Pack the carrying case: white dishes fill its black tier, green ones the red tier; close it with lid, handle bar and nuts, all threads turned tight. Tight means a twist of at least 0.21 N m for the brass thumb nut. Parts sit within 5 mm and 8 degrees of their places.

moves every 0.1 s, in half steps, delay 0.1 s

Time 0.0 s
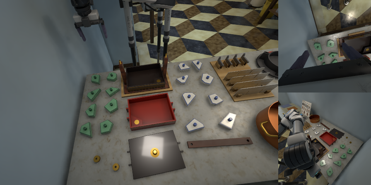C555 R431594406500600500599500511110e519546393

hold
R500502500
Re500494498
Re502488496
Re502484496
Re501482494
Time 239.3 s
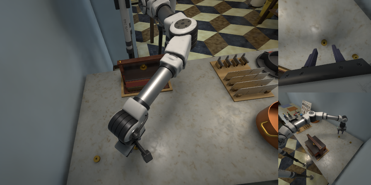C555 R483639277500600500444500417048e532565352

R500522500
R500508500500500500500
hold
hold
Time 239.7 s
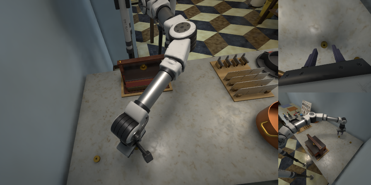C555 R483643277500600500444500417048e532568352

hold
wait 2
R500522504
R499544506
R499550506
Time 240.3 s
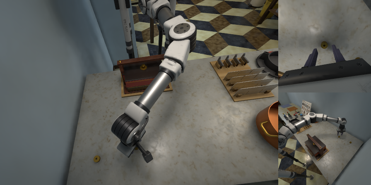C555 R483646278500600500444500417048e532568352

R498542502
R500534502
R500526500
R500514500
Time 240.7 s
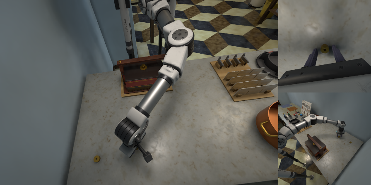C555 R483654279500600500444500417048e531573352

hold
R500500500
R500500500500500500460
R500500500500500500460
R500500500500500500460
hold
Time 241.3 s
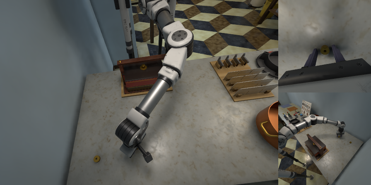C555 R483656279500600500444500417048e531574352

R500500500500500500466
hold
hold
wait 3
R500474500
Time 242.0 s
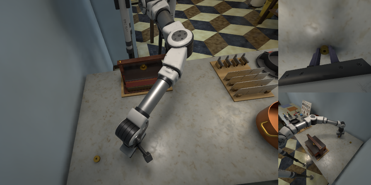C555 R483656279500600500444500417027e531574352

R500442500
R500410500
R500392500
R500378504500498500500
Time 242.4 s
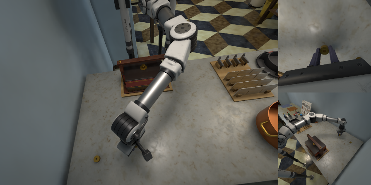C555 R483642279500600500444500417027e533568352

R499374512
R493376529502498500500
R488386550502496500500
R481408579
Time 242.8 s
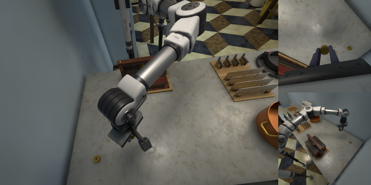C555 R482616283500600500445500416027e536554354

R478430601500498500500
R474458616502496500500
R473480624
R471494628502496500500
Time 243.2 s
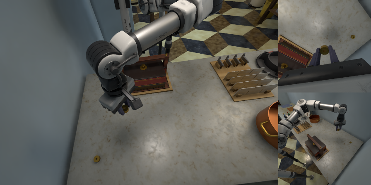C555 R477602304500600499447499415027e545542361

R469500629e535488524
R469502631502496502500e532516512
R471502628e523514509
R471502626502498500500e511498509
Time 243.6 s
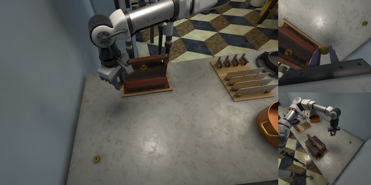C555 R471602331500600499450499414027e553539367

R469502629502498500500e501484508
R471504626
R472504620502498502500
R476506604
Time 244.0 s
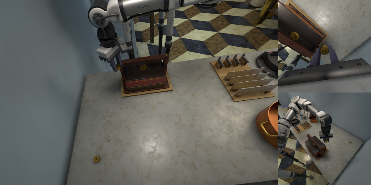C555 R465602358500600499451499413027e554536369

R480506585
R484510564
R487512546e483500490
R493510525e487506492
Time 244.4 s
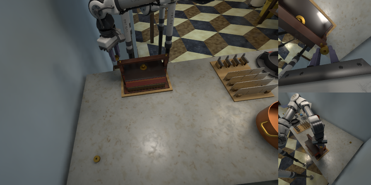C555 R461604374500600500451500413027e550532368

R497504510
hold
hold
hold
hold
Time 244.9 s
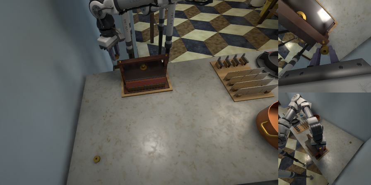C555 R460605377500600500451500413027e549533367

hold
R511504493
R520506485
R521504487
R513502492
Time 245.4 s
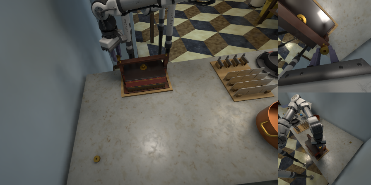C555 R463605375500600500451500413027e552533368

R506502497
R502504498
R500506500
R500510500
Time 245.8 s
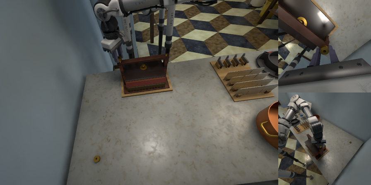C555 R464606374500600500451500413027e554534369

R500512500
R500514500
hold
hold
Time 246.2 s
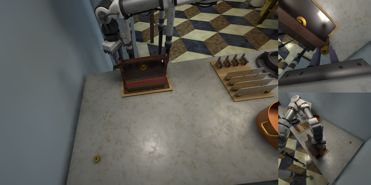C555 R464608374500600500451500413027e553535369

hold
R498502500500548500500
R500500500500596500500
R498500498500616500500e506546483
R498500498500618500500
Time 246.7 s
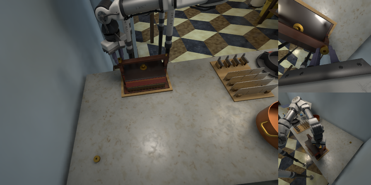C555 R464608374500600500425500434027e554538367

R498500498500618500500
R498500498498618500500e498544486
R498500500498620500500
R496500500500620500500
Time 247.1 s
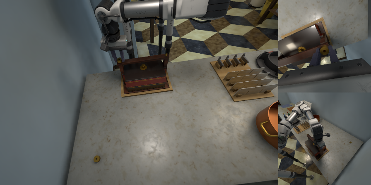C555 R464609374500600500401500514027e554547364

R496500500500618500500
R496500500500618500500
R496500500500620500500e497540490
R496500500500620500500
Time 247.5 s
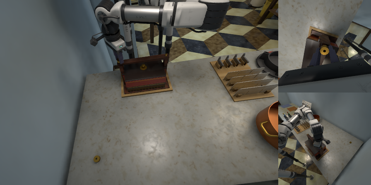C555 R465609374501600500447500585027e554555362

R496500502500618500500
R496500502500618500500
R498500502500620500500e500510498
R498500502500620500500e504494502
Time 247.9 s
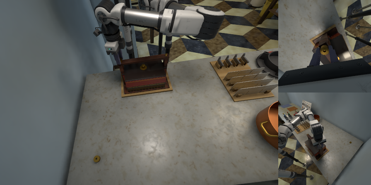C555 R465609374501600500530500595027e552562361

R498500502500618500500
R498500502500618500500e500514498
R498500502500620500500e504492502
R498500502500620500500
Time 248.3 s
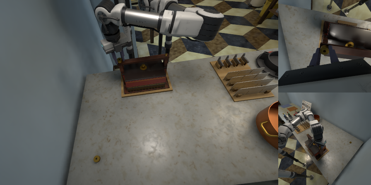C555 R464609374500600499592500539027e553563361

R500500502500618500500
R500500502500618498500e498494500
R500500502500620498500e502484502
R500500502500620498500
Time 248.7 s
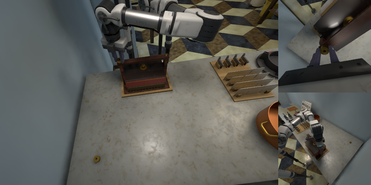C555 R464609374500600500589500454027e553562361

R500500500500618498500
R500500500500610498500
R502500500500570498500
hold
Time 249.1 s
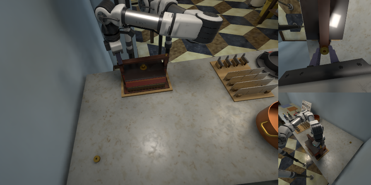C555 R464609374500600500524500403027e552565361

hold
hold
R502500500500500500510
R502500498500500500509
hold
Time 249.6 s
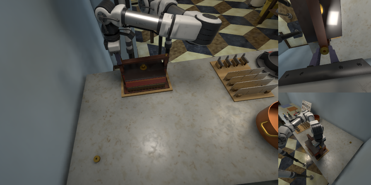C555 R464609374500600500513500401027e552566361

hold
hold
R500500500
R498498502500474500500
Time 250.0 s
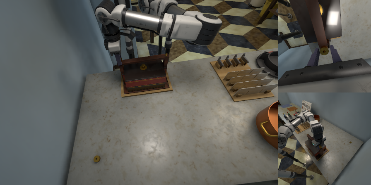C555 R464609374500600500513500401036e552566361

R498494502500428500500
R500494502500394500500
R500496502500384500500
R500500502500384500500
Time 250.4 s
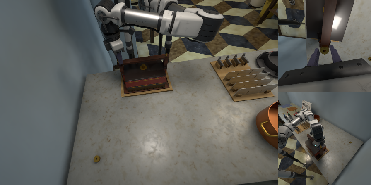C555 R464608374500600500555500416036e553562361

R500500500500382500500
R500500500500382502500
R500500500500382502500
R500500500502382502500
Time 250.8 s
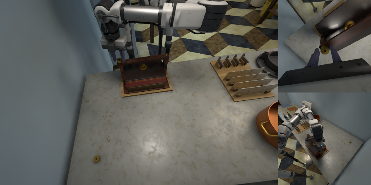C555 R464608374500600499599500487036e553554362

R500500500502382500500e503468508
R500500500500384500500
R500500500500384500500
R500500500500382500500
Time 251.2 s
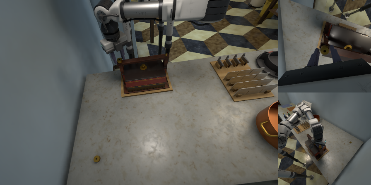C555 R464608374501600500574500567036e554547364

R500500500500382502500
R500500500500382502500e501470512
R500500500500382500500e500498500
R500500500500382500500
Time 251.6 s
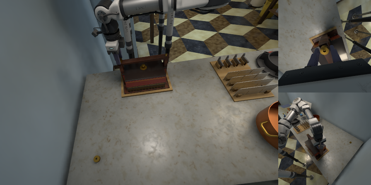C555 R464608374500600500508500600036e554539367

R500500500500384500500e504504500
R500500500500384500500e502502500
R498500500500382500500e502508496
R500500500500382500500e500500500
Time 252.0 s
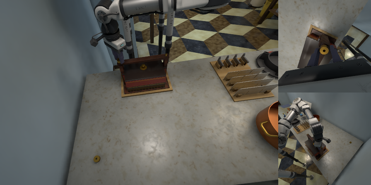C555 R464608374500600500422500563036e554539367

R500500500500382500500e502498502
R500500500500382500500e502502500
R500500500500382500500e500494502
R500500500500384500500e500504498
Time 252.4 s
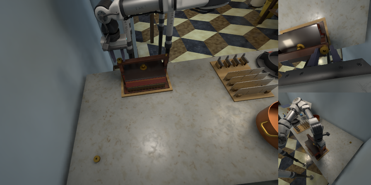C555 R464608374500600500402500481036e554539367

R500500500500384500500e500494502
R500500500500408500464
R500500500500454500500
R500500500500488500500
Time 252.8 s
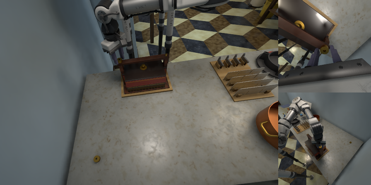C555 R464608374500600500445500417036e554537368

R500500500
hold
hold
R500500500500526500500
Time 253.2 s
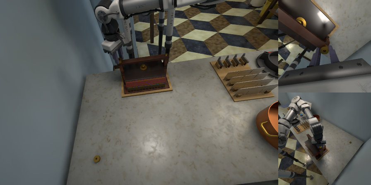C555 R464608374500600500449500414027e553536368

R500500500500572500500e501534488
R500500500500606500500
R500500500500618500500
R500500500500620500500
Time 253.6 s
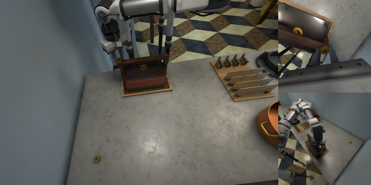C555 R464608374500600500417500444027e554542366

R500500500500620500500e501542488
R500500500500620500500
R498500500500620500500
R498500500500620500500e495540489
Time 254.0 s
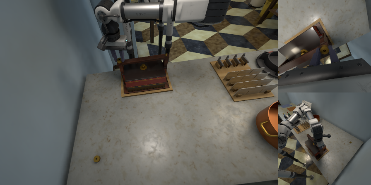C555 R464608374500600501404500529027e554550364

R498500500500620500500
R498500500500620500500
R498500500500620500500
R498500500500620500500
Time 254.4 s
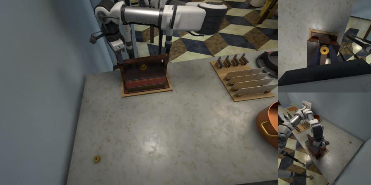C555 R465608374501600501461500592027e553558362

R498500500500620500500e498506498
R498500500500620500500e500496500
R498500500500618500500
R498500502500620500500e498506498
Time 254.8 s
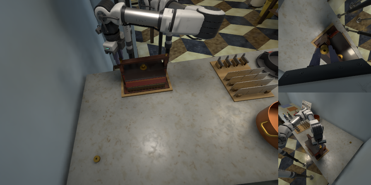C555 R465608374501600500547499588027e553561361

R498500502500620500500e502490502
R498500502500620500500
R498500502500620500500e498508498
R498500502500620500500e502488502
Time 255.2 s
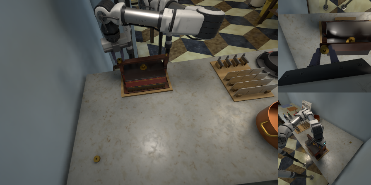C555 R464608374501600500598500521027e553562361

R498500502500620500500
R498500502500620500500
R500500502500620500500e502496502
R500500502500620500500
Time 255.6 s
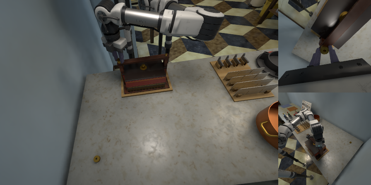C555 R464608374500600500578500438027e553563361

R500500502500620498500e500504498
R500500502500594498500
R500500502500546500500
hold
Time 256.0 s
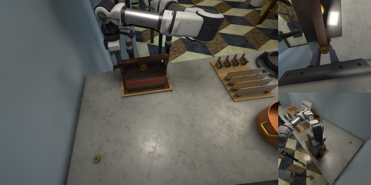C555 R464608374500600500509500400027e552563361

hold
R500500500500500500510
R500500500500500500509
hold
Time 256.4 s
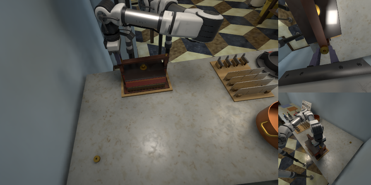C555 R464608374500600500503500400028e552564361

hold
R500500500500492500500
R500500500500452500500
R500500500500406500500
